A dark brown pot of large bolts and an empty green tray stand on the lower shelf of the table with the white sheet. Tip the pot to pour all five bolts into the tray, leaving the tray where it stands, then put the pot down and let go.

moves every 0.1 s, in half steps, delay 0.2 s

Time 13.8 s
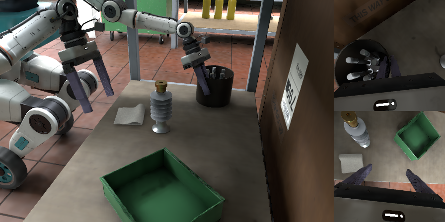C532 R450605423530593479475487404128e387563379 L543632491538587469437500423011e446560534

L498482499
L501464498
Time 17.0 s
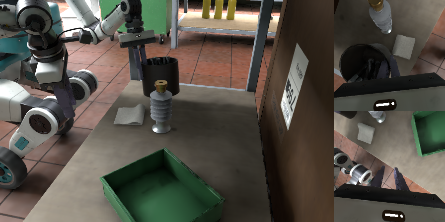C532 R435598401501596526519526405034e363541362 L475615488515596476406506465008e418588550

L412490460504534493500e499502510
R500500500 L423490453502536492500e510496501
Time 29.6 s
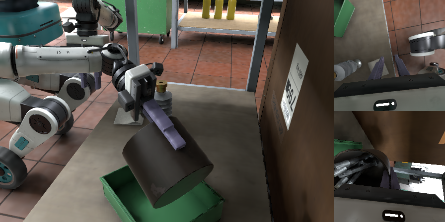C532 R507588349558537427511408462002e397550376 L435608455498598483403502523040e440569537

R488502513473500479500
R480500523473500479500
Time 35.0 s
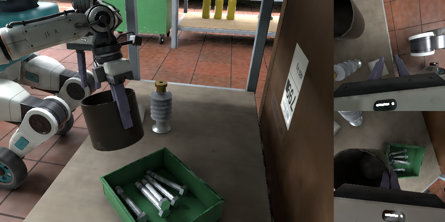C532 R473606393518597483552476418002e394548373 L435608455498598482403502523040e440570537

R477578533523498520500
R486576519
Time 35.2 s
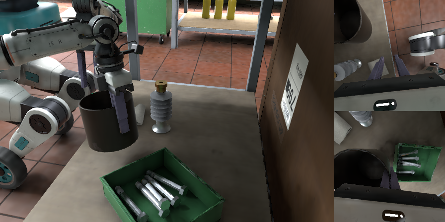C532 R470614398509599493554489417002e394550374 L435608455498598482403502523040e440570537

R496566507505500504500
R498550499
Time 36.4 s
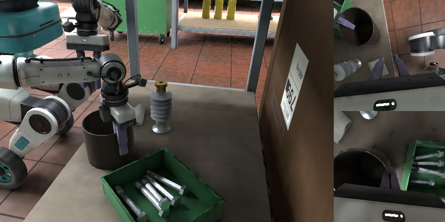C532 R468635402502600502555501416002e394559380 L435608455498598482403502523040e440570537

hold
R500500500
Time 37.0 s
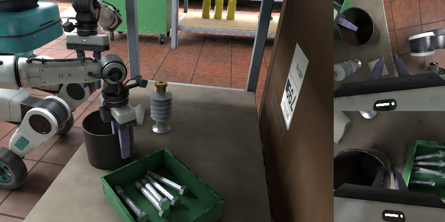C532 R468635402501600502555501416030e395559380 L435608455498598482403502523040e440570537

R499438497
R499422497500500500521
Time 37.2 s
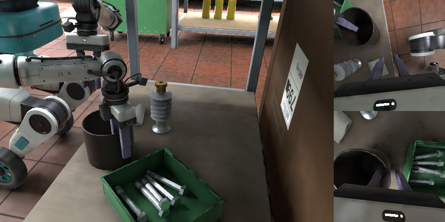C532 R468633402501600502555501416044e395558379 L435608455498598482403502523040e440570537

R500416500
R500422500502500501527
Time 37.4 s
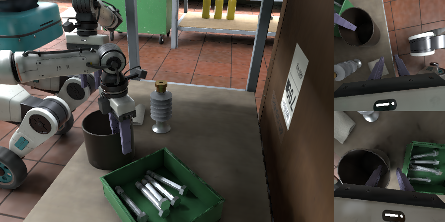C532 R467626401501600502555501416053e395556378 L435608455498598482403502523040e440570537

R500432500
R501448503
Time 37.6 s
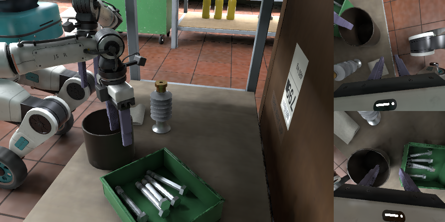C532 R467617401502600502555500417074e395553376 L435608455498598482403502523040e440570537

R501466503
R499482502
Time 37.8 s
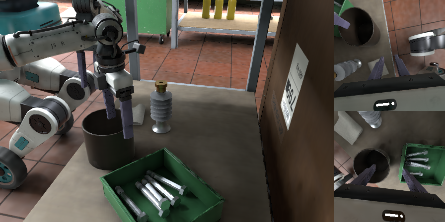C532 R467609401502600502555501416100e396551375 L435608455498598482403502523040e440570537

hold
R502498501
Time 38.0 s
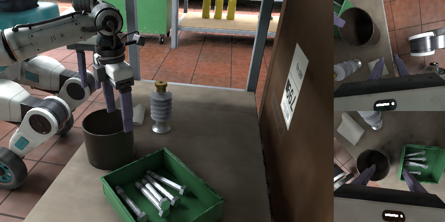C532 R468605401502600502555501416100e396549375 L435608455498598482403502523040e440570537

hold
R500500500
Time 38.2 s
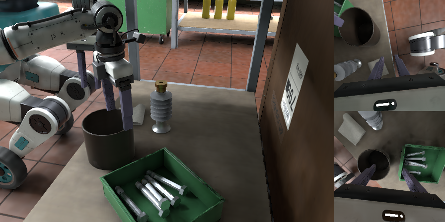C532 R467604402501600502555501417100e397549375 L435608455498598482403502523040e440570537

hold
hold
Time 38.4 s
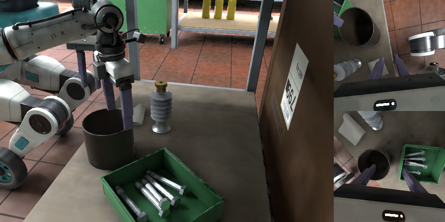C532 R468604402501600502555501416100e397549375 L435608455498598482403502523040e440570537

hold
hold
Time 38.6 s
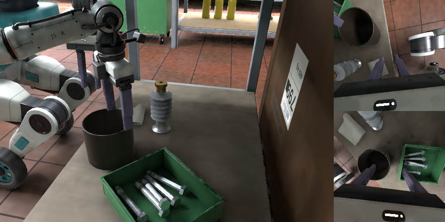C532 R468604402501600502555501417100e397549375 L435608455498598482403502523040e440570537

hold
hold
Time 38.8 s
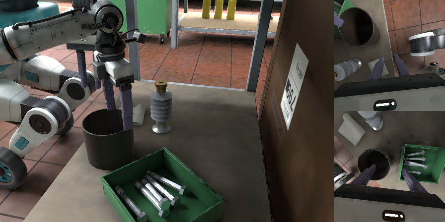C532 R468604402501600502555501417100e397549375 L435608455498598482403502523040e440570537

hold
hold
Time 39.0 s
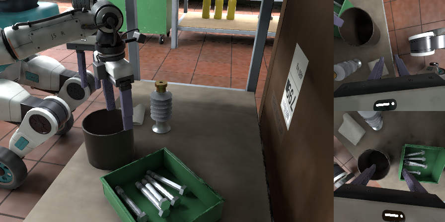C532 R468604402501600502555501417100e397549375 L435608455498598482403502523040e440570537

done
